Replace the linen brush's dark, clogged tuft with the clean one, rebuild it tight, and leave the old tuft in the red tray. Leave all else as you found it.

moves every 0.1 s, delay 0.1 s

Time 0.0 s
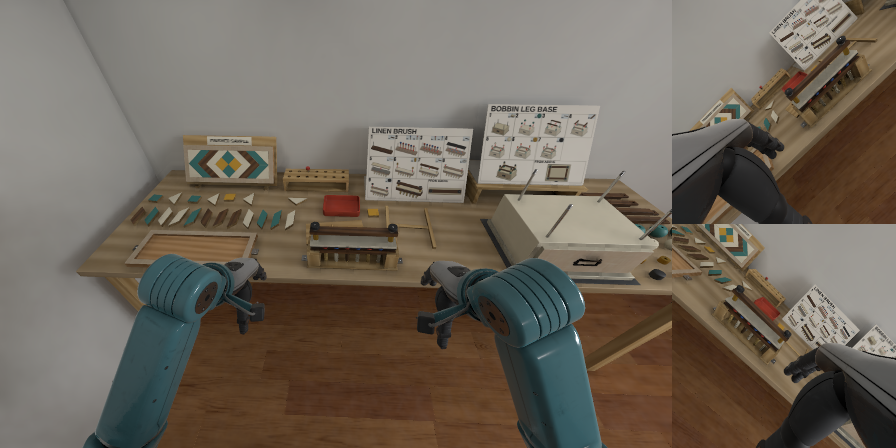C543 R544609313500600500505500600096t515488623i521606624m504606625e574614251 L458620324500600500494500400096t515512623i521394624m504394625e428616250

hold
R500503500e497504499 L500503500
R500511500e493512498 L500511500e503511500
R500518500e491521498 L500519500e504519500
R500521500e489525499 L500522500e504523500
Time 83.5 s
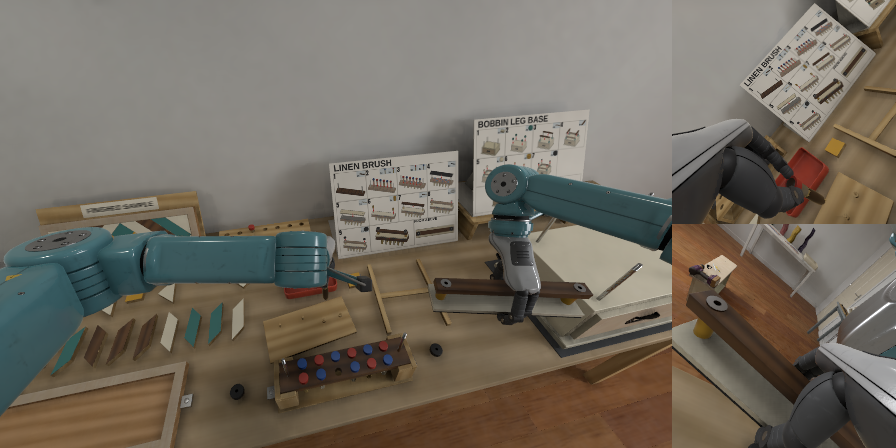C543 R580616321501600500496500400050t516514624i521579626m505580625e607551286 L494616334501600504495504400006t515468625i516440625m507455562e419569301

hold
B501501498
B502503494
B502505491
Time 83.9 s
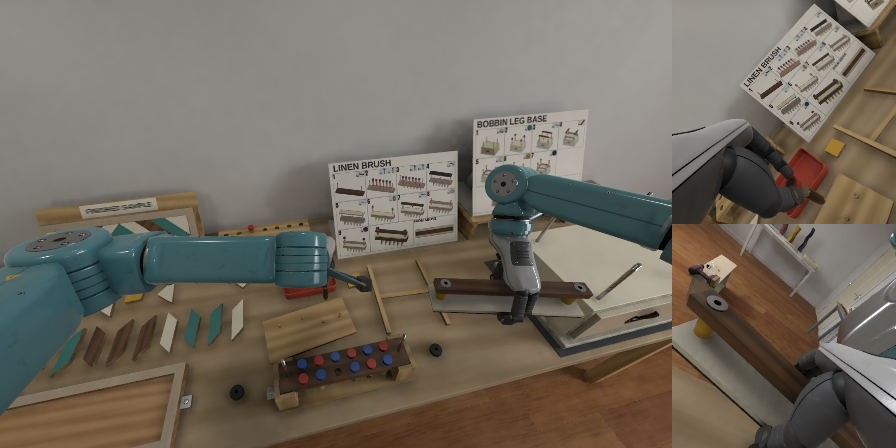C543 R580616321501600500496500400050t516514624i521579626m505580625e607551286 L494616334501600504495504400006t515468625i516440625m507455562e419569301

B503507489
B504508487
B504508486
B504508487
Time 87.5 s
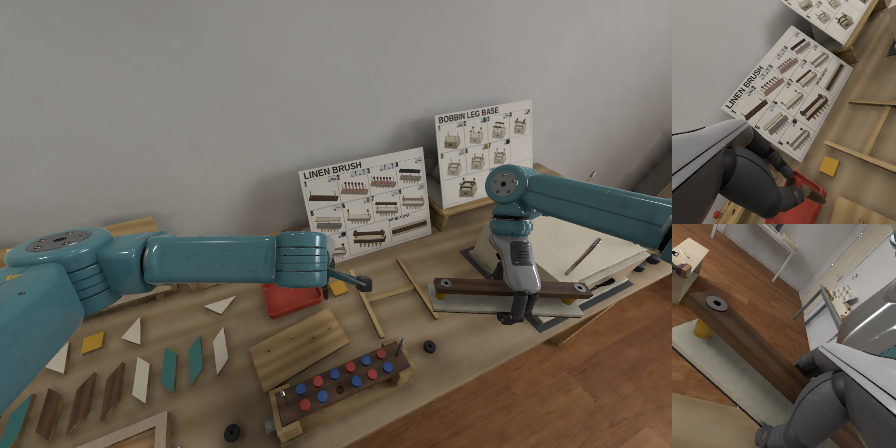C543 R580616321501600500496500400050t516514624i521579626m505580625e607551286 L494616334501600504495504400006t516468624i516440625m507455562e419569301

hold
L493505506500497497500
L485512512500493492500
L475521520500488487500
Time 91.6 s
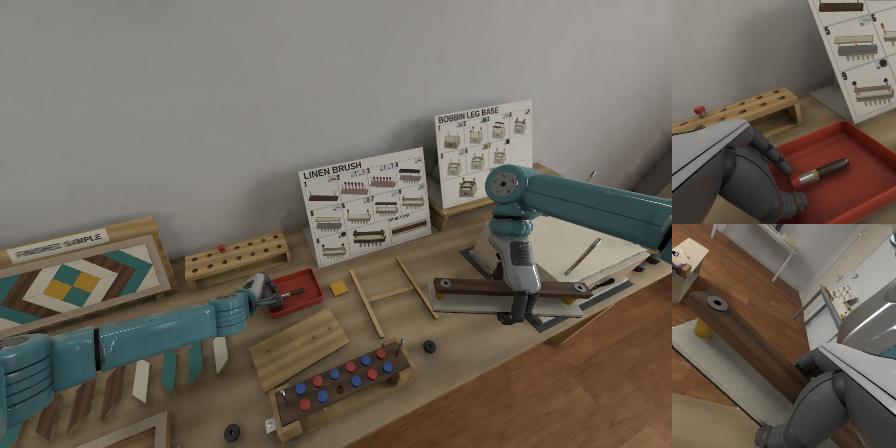C543 R580616321501600500496500400050t516514624i521579626m505580625e607551286 L459663352540589521540504408017t516475624i516431625m507456566e399590277

Lm500500506
Lm500501505
L500498500
L500489500
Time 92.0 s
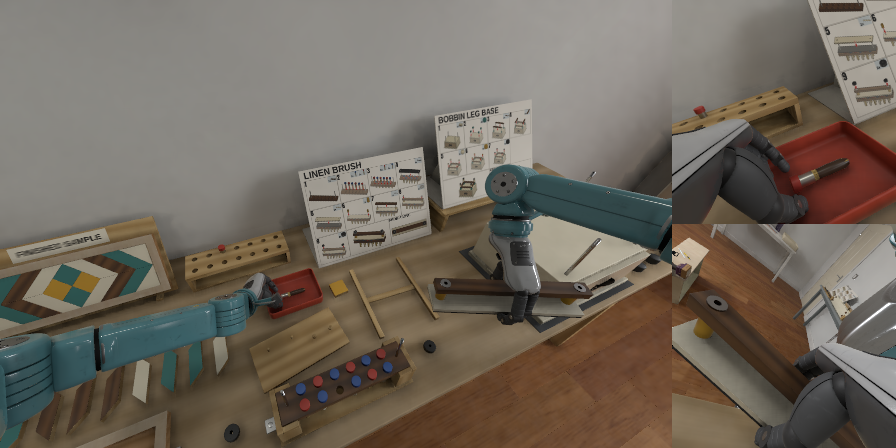C543 R580616321501600500496500400050t516514624i521579626m505580625e607551286 L459663352540589521540504408020t515478624i515428625m507457573e399590277

L500477500
L498462501e485481504
L495452503499500501500e482474507
L482455513498500505500e484471509
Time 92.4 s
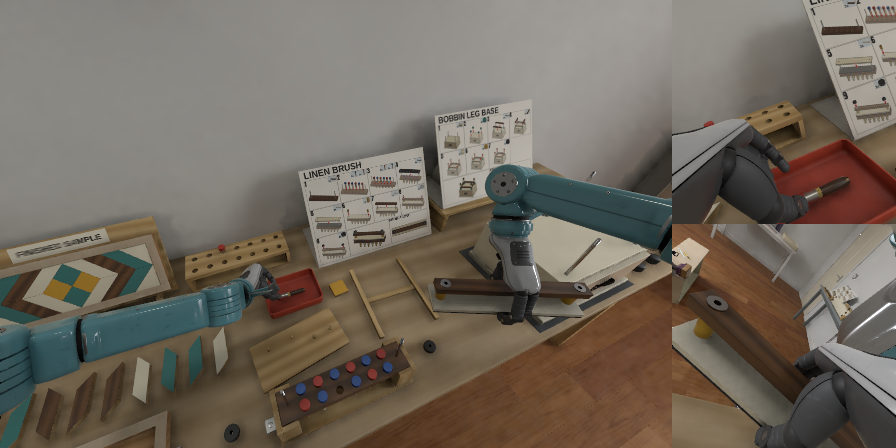C543 R580616321501600500496500400050t516514624i521579626m505580625e607551286 L458651352540589521540504408020t515478624i515428625m507457574e396586277

L469465523496500509500e489471511
L460475530495500512500e494473513
L456481533494500514500
L455484534494500514500
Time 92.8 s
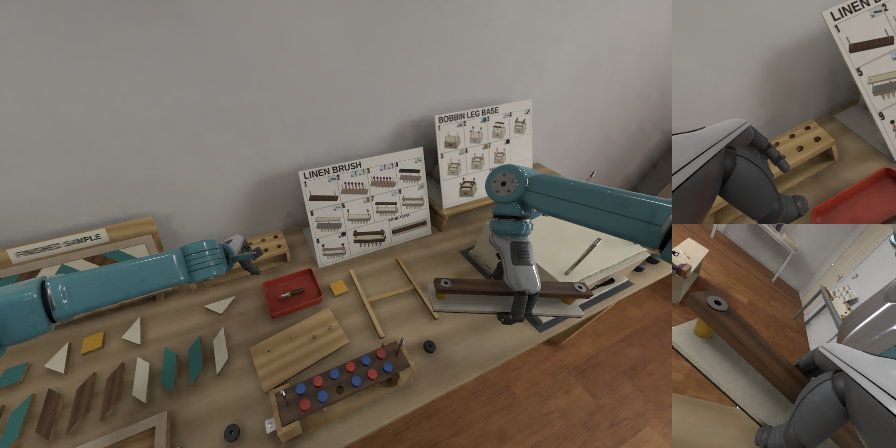C543 R580616321501600500496500400050t516514624i521579626m505580625e607551286 L444637362527595516539504408020t515478624i515428625m507457574e391574282

L455484535494499514500
L456485533494499513500
L459486531495500513500
L467489525496500510500
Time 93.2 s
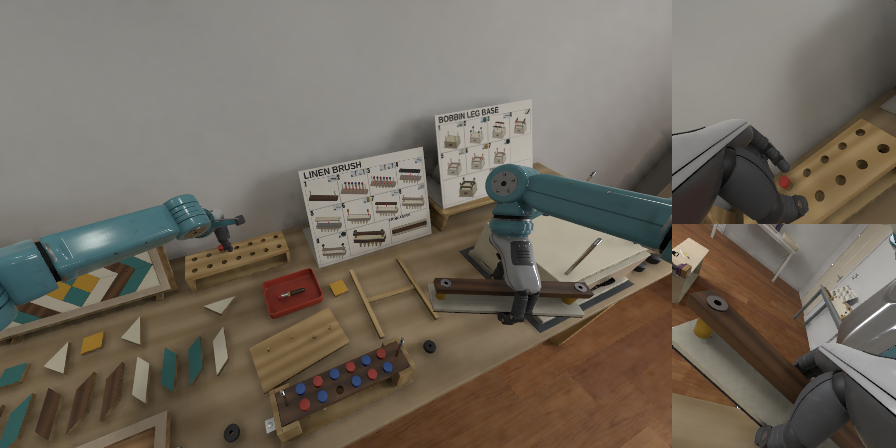C543 R580616321501600500496500400050t516514624i521579626m505580625e607551286 L424631376508599507539504408020t515478624i515428625m507457574e393566288

L477492517498500508500e510491511
L488496509
L496498503500500502500
hold
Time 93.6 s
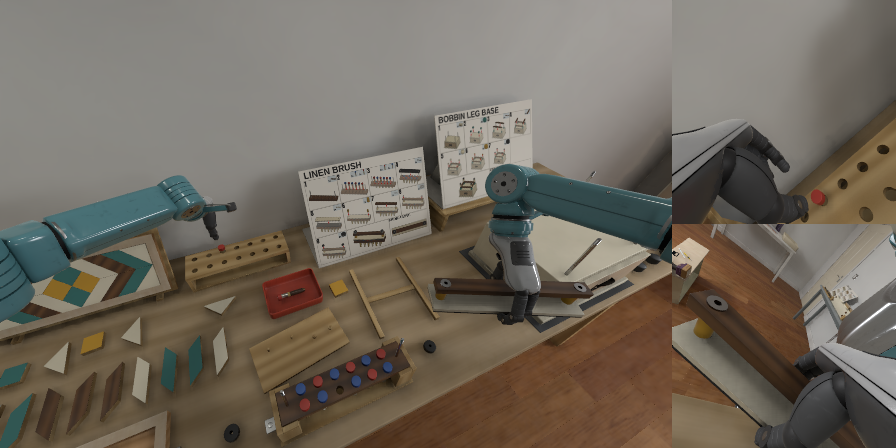C543 R580616321501600500496500400050t516514624i521579626m505580625e607551286 L416628382498600504539504408020t515478624i515428625m507457574e397563292

hold
L499509501
L498519502
L498529502
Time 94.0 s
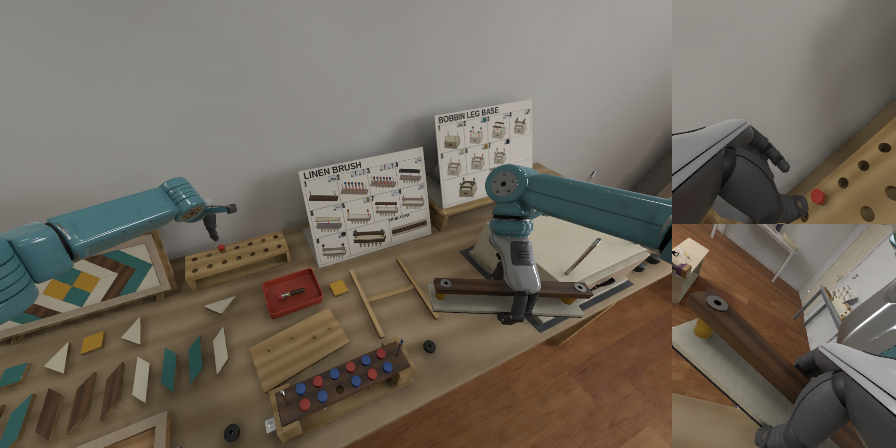C543 R580616321501600500496500400050t516514624i521579626m505580625e607551286 L415631383498600504539505408020t515478624i515428625m507457574e398564293

L499533502
L499527501
L499518500
L500512500
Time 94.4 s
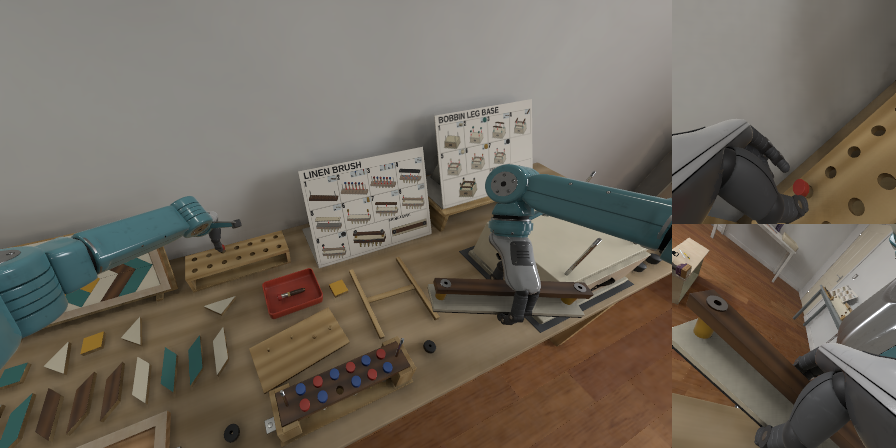C543 R580616321501600500496500400050t516514624i521579626m505580625e607551286 L415643383498600504539504408020t515478624i515428625m507457574e403570294

L500509500
L500506500
hold
hold
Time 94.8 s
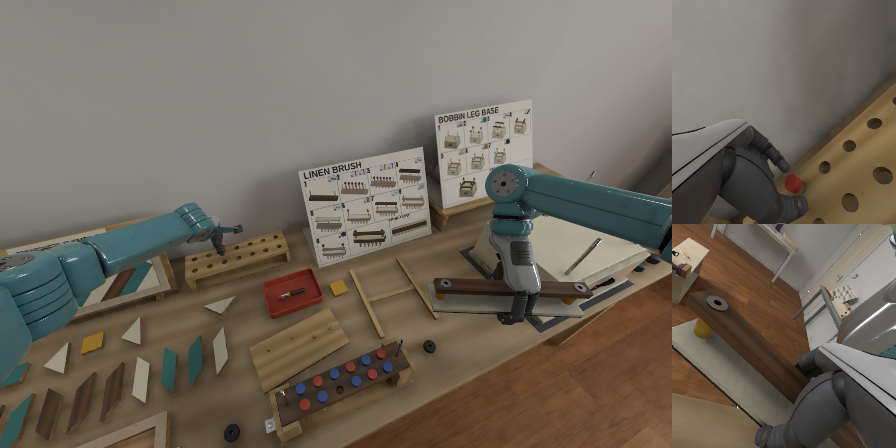C543 R580616321501600500496500400050t516514624i521579626m505580625e607551286 L415646383498600504539505408020t515478624i515428625m507457574e405572294

hold
Lt500494500i500505500
Lt500488500i500511500
Lt500488500i501512500
L500499500t500497499i500503499
Lt501494498i501506498m500500499
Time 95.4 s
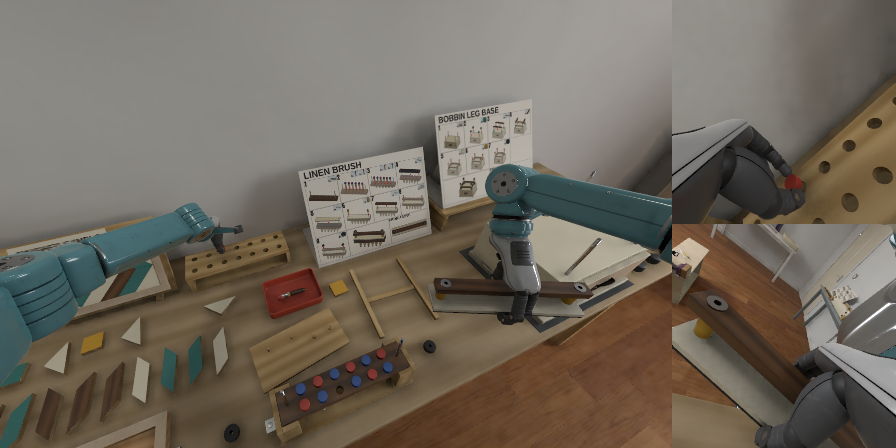C543 R580616321501600500496500400050t516514624i521579626m505580625e607551286 L415646383498600504539505408006t515469625i515437626m507457574e405572294

Lt501490497i501509497m500500497
hold
Lm500500497
Lm500500497
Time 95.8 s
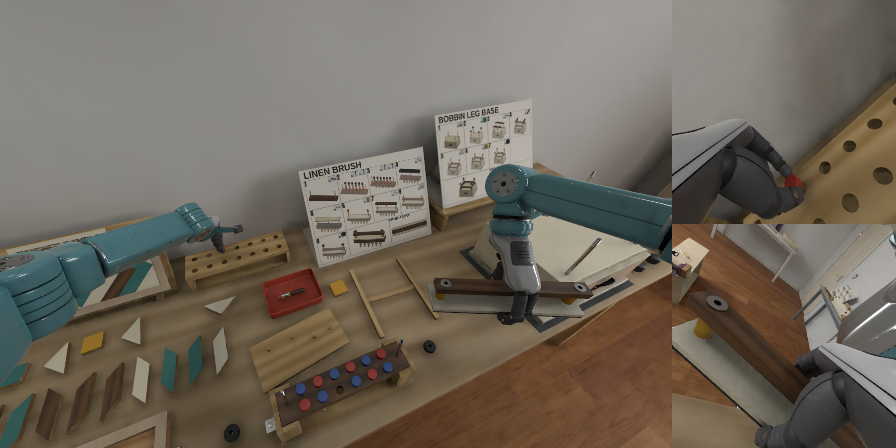C543 R580616321501600500496500400050t516514624i521579626m505580625e607551286 L415646383498600504539505408005t515467624i515438625m507457571e405572294

Lm500500497
Lm500500497
hold
Lm500500497
R499499500 L500497500
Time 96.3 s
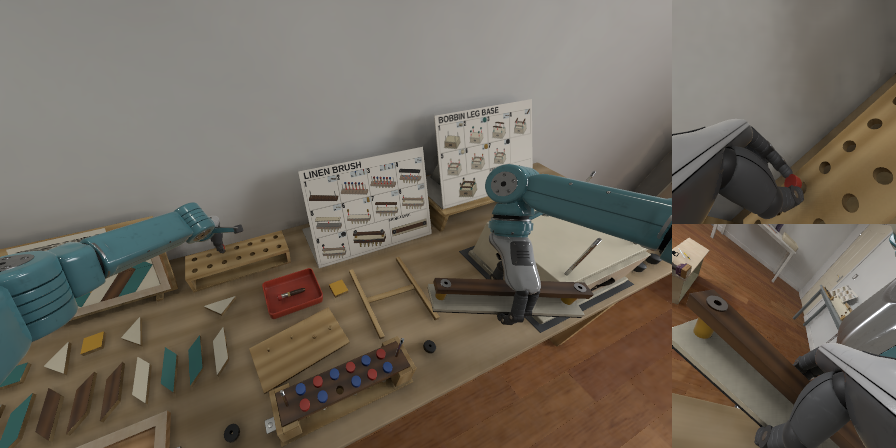C543 R580616321501600500496500400050t516514624i521579626m505580625e607551286 L415646383498600504539505408005t515467624i515438625m507457567e405572294

R497499501500502500500 L500490500m500500497
R495499502500503500500 L500480500
R493499503500504500500 L500472499e488484499
R491499504500504500500 L500461499m499499499
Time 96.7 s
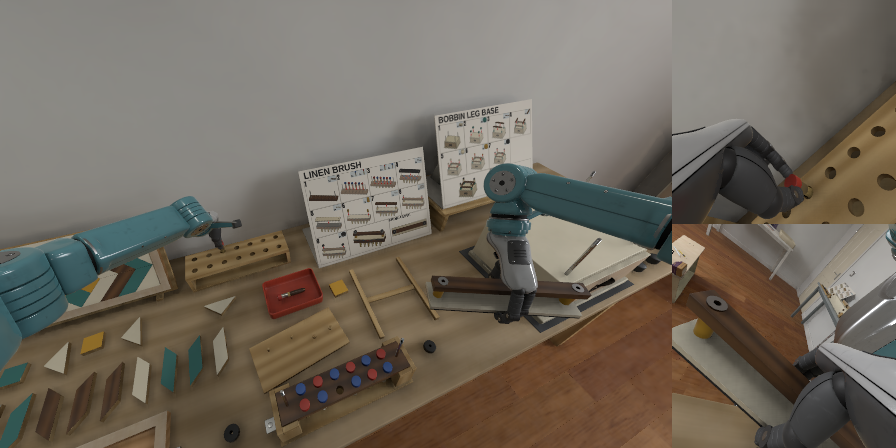C543 R578616322501600500493500400050t516514624i521579626m505580625e606551287 L415640383498600504539505408005t515467624i515438625m507456564e403570293

R490499504500505500500 L502450498500501499500
R490499504500506500500 L513455489500506499500
R490499505500506500500 L530474474499513500500
R490499505500505500500 L542490463499518501500e481493487
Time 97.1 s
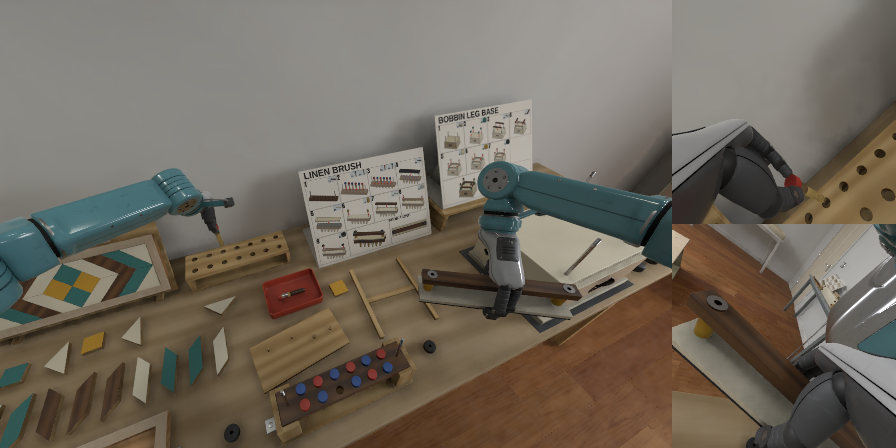C543 R574616324501600500485500401050t516514624i521579626m505580625e604552288 L419622380499600505533505406005t515467624i515438625m506456563e395561291

R490499505500505500500 L546497460499520500500e485496488
R490499505501505500500 L547499459499521499500e489499490
R490498504501505500500 L548498459500521500500e493500493
R490499504500506500500 L548499459500520500500e496501496
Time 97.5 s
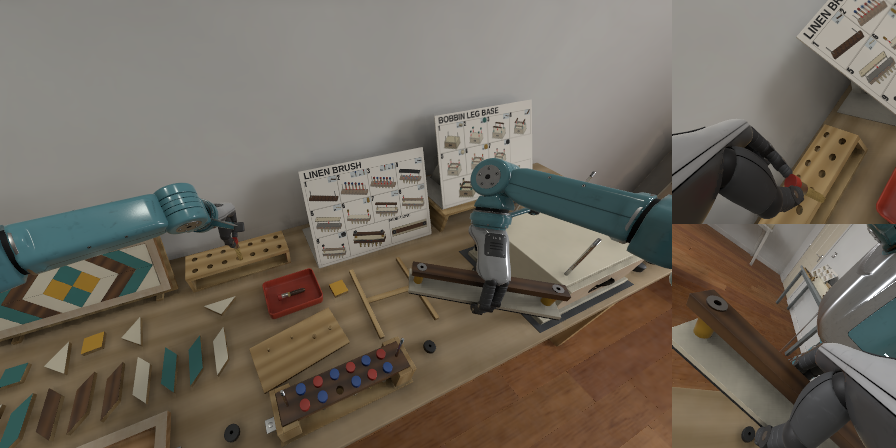C543 R570616326501600500478500402050t516514624i521579626m505580625e601552290 L438620363499600505505505400005t515467624i515438625m506456563e389560286

R490499505500506500500 L548499460499520499500e499501499
R490499505500505500500 L548499460499521499500
R491499504500505500500 L548498459499521500500
R491499504500506500500 L547498459499521500500
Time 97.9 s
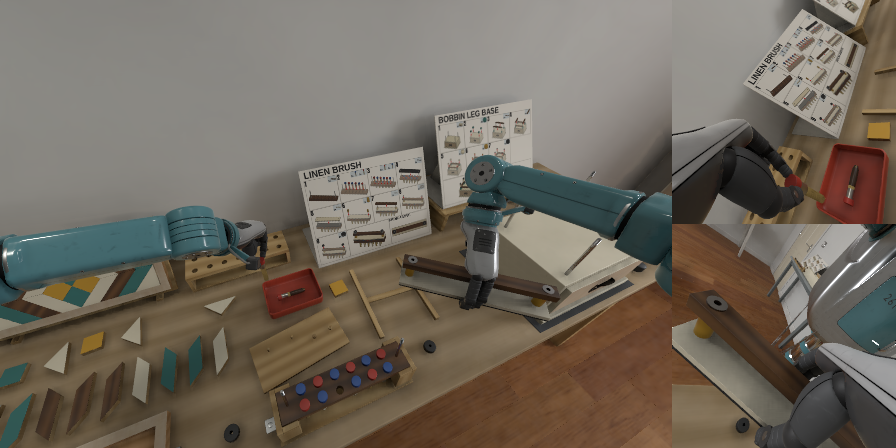C543 R566616328501600500470500405050t516514624i521579626m505580625e599553291 L459619346501600505475505403005t515467624i515438625m506456563e388560285

R490499505500506500500 L547498460499520500500
R489499505500505501500 L547498460499520500500e515503512
R490499504500505501500 L547498460500520500500e519502515
R491499504501505500500 L546497461500520500500
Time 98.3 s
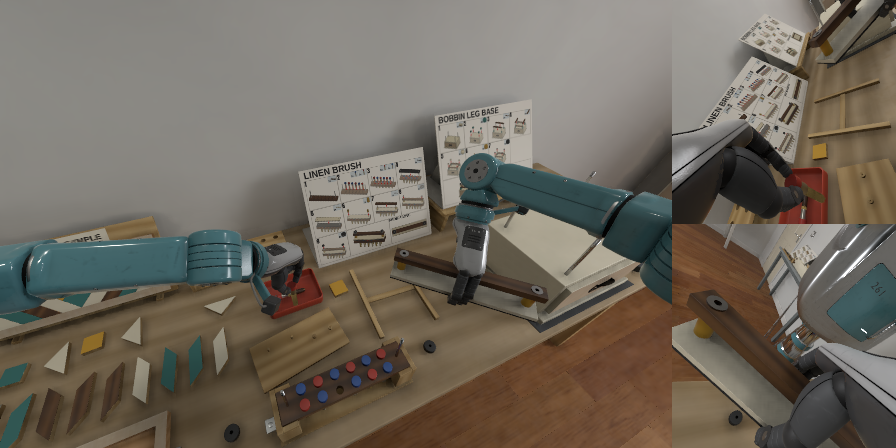C543 R561616330501600499462500407050t516514624i521579626m505580625e596554293 L479618329502600504448504415005t515467624i515438625m506456563e393562289

R491499504500505500500 L545498461499520500500
R492499504500504500500 L539498466499517499500
R494499503500503500500 L530499474499513499500
R496499502500502500500 L519499484500508500500
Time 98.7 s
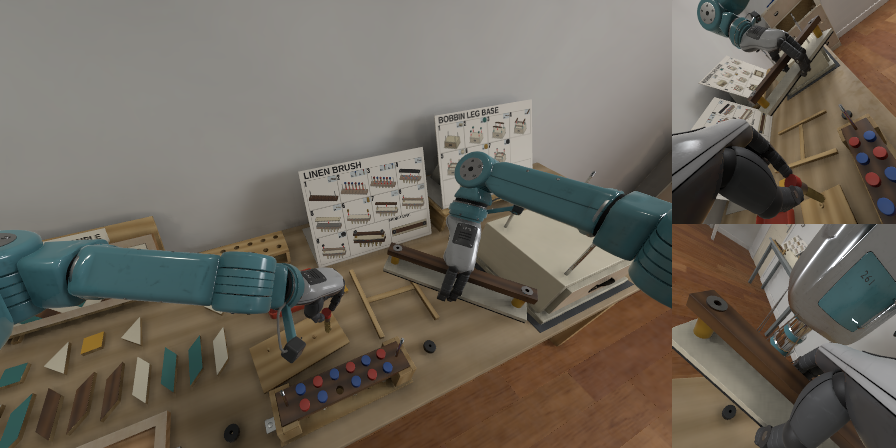C543 R558616331501600499456500410050t516514624i521579626m505580625e594554294 L497617314503600503427504432005t515467624i515438625m506456563e403564296

L508499493500504500500
hold
hold
hold
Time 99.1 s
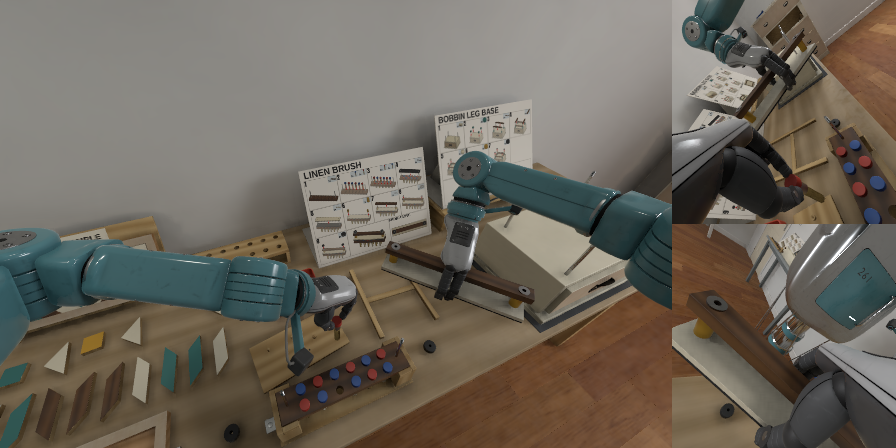C543 R557616332501600499455500411050t516514624i521579626m505580625e593554294 L500617311503600503423504436005t515467624i515438625m506456563e406565297

hold
B498495507
B494486523
B490476539
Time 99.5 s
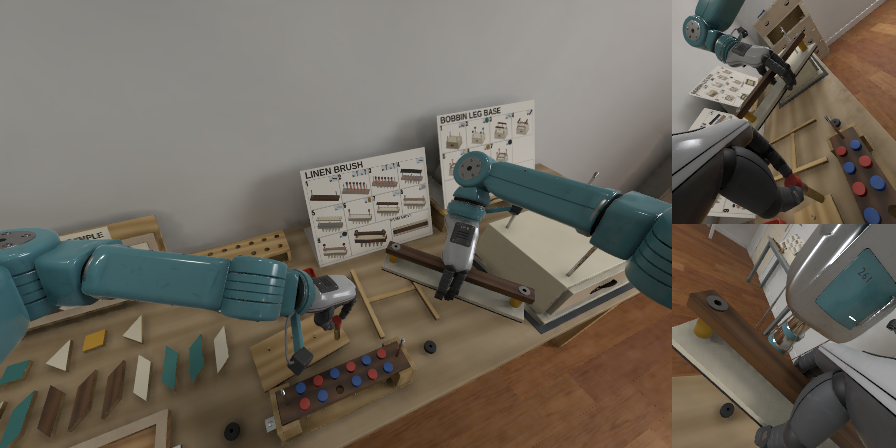C543 R558616331501600499455500411050t516514624i521579626m505580625e594554293 L500617311503600503423504436005t515467624i515438625m506456563e407565298

B488470547
R501499499 B488472543
B492481529
B497493511
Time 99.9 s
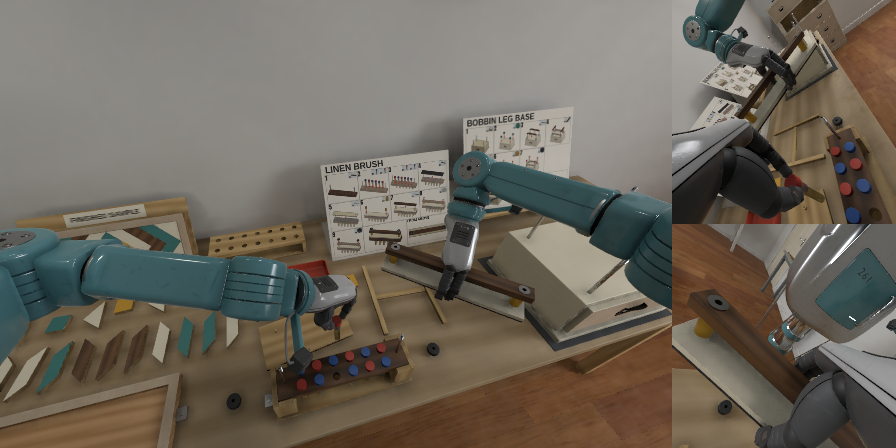C543 R557616332501600499455500411050t516514624i521579626m505580625e593554294 L500617311503600503423504436005t515467624i515438625m506456563e406565299

B500500502
B500501501
B499499503
B499497505
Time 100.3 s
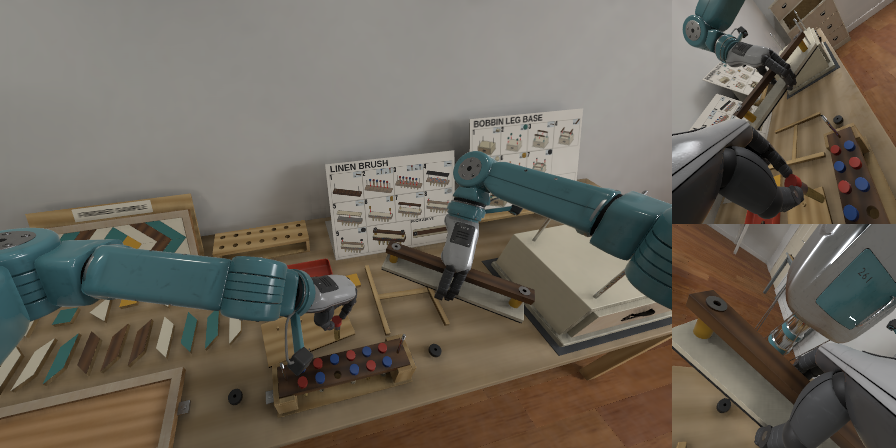C543 R557616331501600499455500411050t516514624i521579626m505580625e594554294 L500617311503600503423504436005t515467624i515438625m506456563e407565297

B498495507
B498494509
B497494510
B497493510
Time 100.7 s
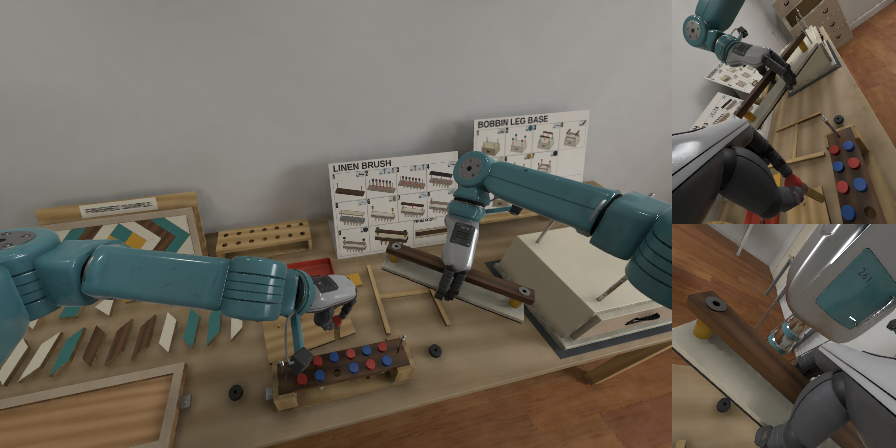C543 R557616332501600499455500411050t516514624i521579626m505580625e593554294 L500617311503600503423504436005t515467624i515438625m506456563e406565298

B497493511
B497492513
R500499500 B496492514
B496491514
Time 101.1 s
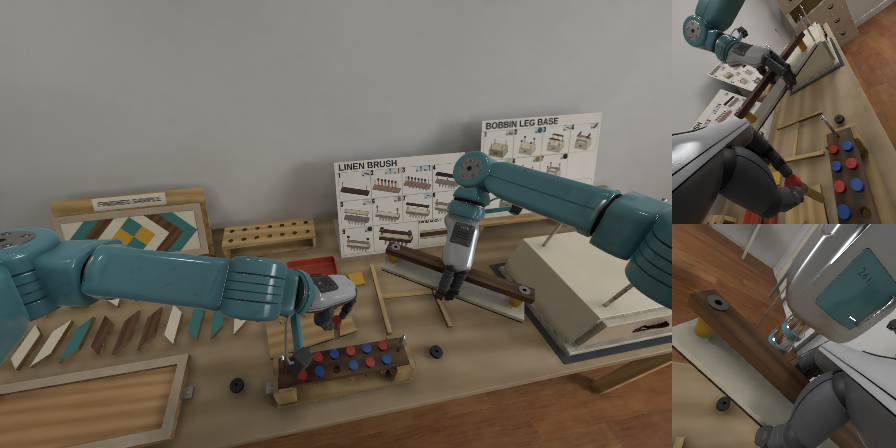C543 R557616331501600499455500411050t516514624i521579626m505580625e593554294 L500617311503600503423504436005t515467624i515438625m506456563e406565298

B496491514
B496491515
B496490516
B496490516
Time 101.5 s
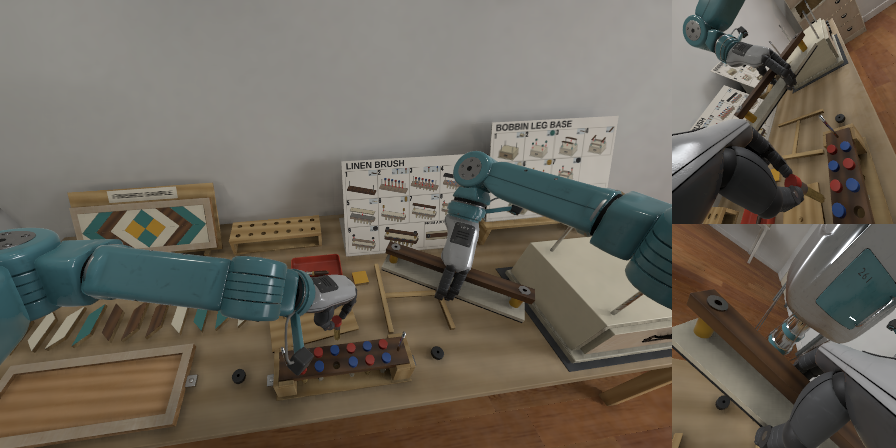C543 R557616331501600499455500411050t516514624i521579626m505580625e593554294 L500617311503600503423504436005t515467624i515438625m506456563e406565298

B495490515
B495491515
B496491515
B497491514
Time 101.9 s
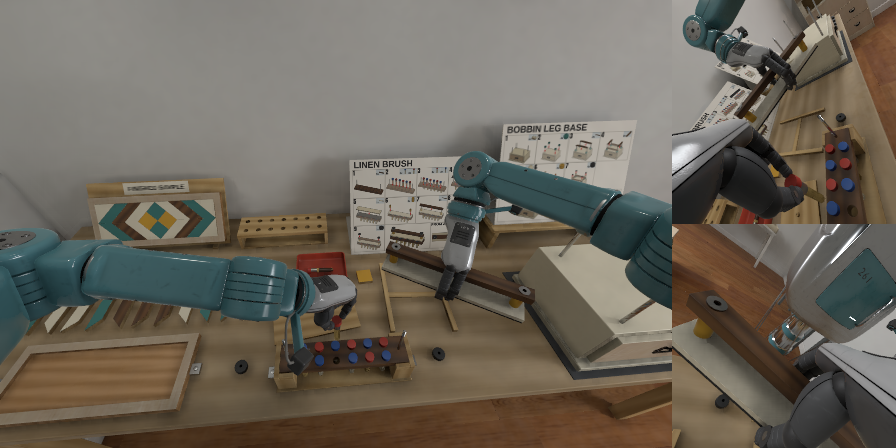C543 R557616332501600499455500411050t516514624i521579626m505580625e593554294 L500617311503600503423504436005t515467624i515438625m506456563e406565298

B497491514
B496492513
B496493512
B497493511
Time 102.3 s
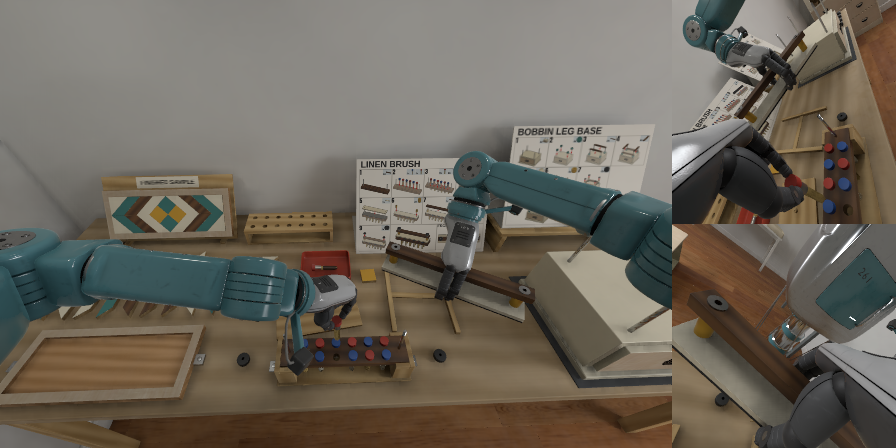C543 R557616331501600499455500411050t516514624i521579626m505580625e593554294 L500617311503600503423504436005t515467624i515438625m506456563e406565298

B497494510
B498495509
B498495508
B498496506
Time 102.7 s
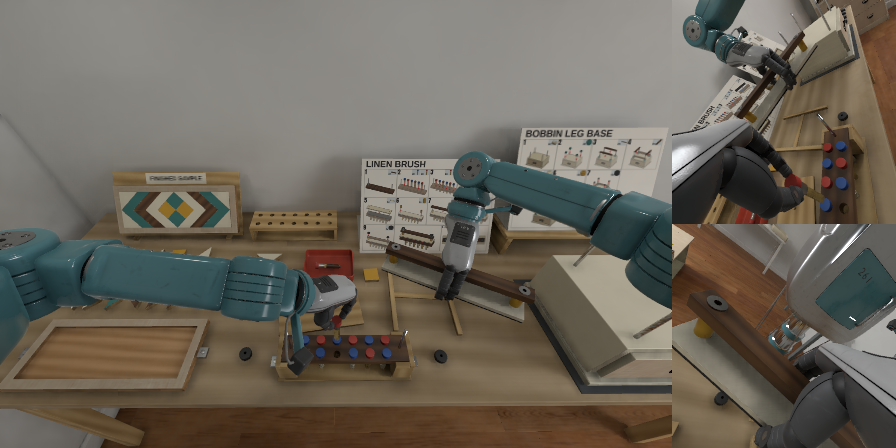C543 R557616332501600499455500411050t516514624i521579626m505580625e593554294 L500617311503600503423504436005t515467624i515438625m506456563e406565298

B498497504
B499498503
hold
B500500501
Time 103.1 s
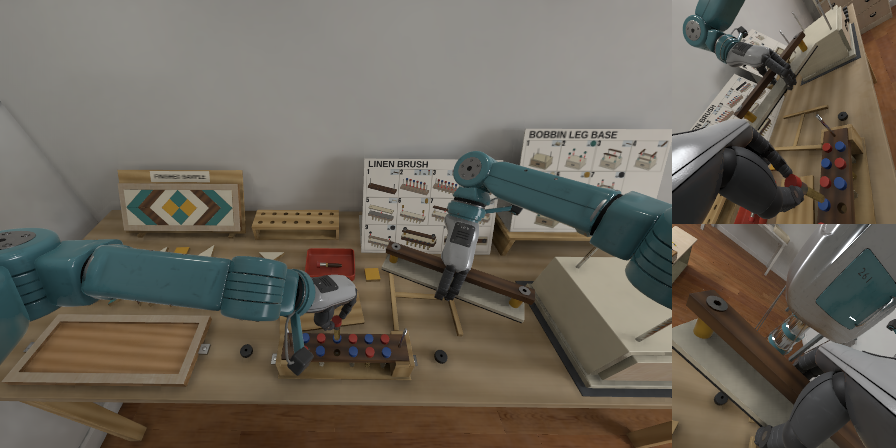C543 R557616332501600499455500411050t516514624i521579626m505580625e593554294 L500617311503600503423504436005t515467624i515438625m506456563e406565297

B500499502
B499498503
B499497504
B499497505
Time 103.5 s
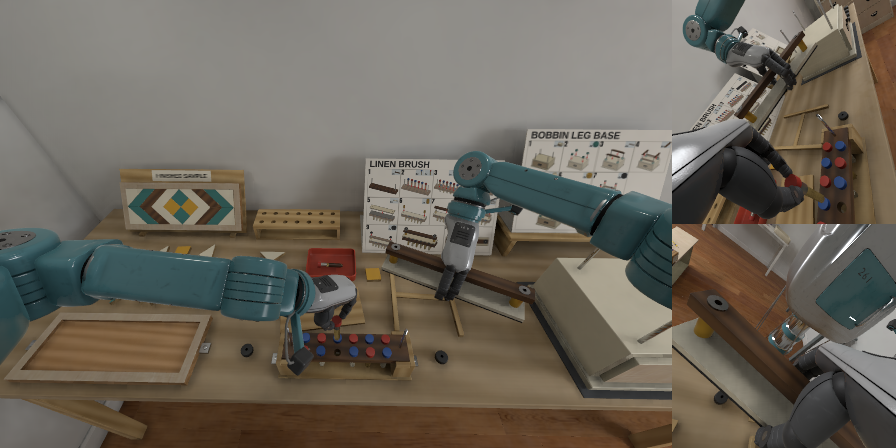C543 R557616331501600499455500411050t516514624i521579626m505580625e593554294 L500617311503600503423504436005t515467624i515438625m506456563e406565297

B498496506
B498496507
B498496507
B498496507
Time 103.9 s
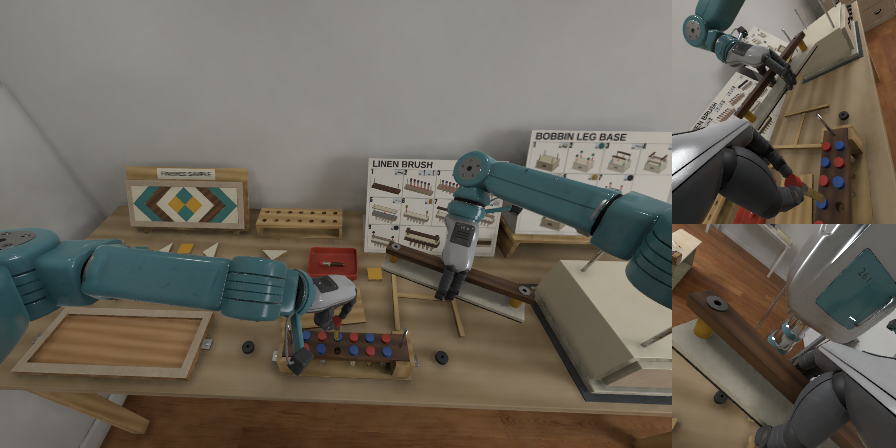C543 R557616332501600499455500411050t516514624i521579626m505580625e593554294 L500617311503600503423504436005t515467624i515438625m506456563e406565298

B498496507
B498496506
B499497505
B499497504
